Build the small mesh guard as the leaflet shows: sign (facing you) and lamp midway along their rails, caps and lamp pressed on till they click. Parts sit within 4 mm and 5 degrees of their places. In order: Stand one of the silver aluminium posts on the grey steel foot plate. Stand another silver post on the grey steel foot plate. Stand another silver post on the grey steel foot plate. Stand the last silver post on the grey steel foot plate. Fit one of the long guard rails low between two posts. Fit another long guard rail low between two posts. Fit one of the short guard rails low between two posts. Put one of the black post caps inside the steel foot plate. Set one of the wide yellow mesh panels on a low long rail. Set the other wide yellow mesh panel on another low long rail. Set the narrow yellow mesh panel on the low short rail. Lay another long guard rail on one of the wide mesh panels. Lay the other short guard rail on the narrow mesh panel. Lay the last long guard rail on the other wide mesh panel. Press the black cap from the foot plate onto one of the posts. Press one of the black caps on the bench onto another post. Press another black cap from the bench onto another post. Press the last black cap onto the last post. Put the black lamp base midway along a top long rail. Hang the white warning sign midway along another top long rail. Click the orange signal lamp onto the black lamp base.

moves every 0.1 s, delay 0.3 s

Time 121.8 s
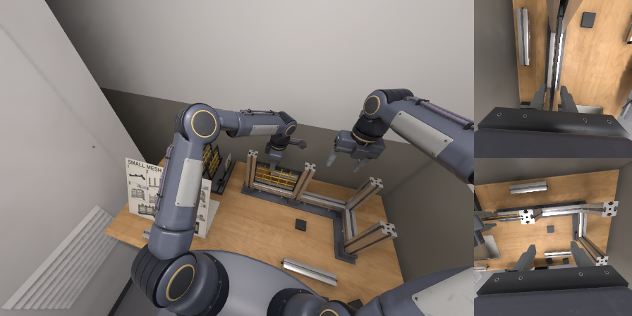C548 R589613339500600500595500469070e594544261 L542647370500600501470501405030e477563332

L485503543500481500500
L481504537500481500500
L476504532501480500500
L474504526501481500500
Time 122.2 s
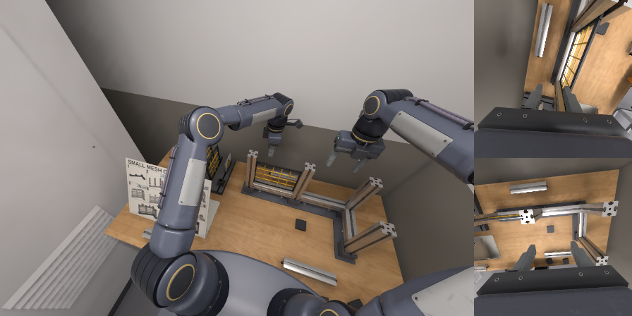C548 R589613339500600500595500469070e594544261 L539640386500600500491500400042e479569335

L469504521500481500500
L465505517500481500500
L461504511501482500500
L457505506501481500500
